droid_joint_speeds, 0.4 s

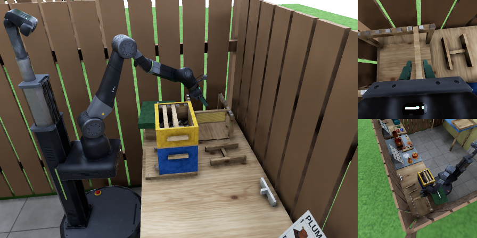R joints -29 39 80 -25 33 -136, 684 213 226, 55 3 -84, 5 -100 0, 30. Torso joints 384. Base. Camera 483 -1147 948, 3 85 -52, 100 -5 -3

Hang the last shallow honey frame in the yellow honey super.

[0.04, 0.19, -0.07, -0.05, -0.12, 0.03, 0.73, 0.000, 0.000, 0.000, 0.000]
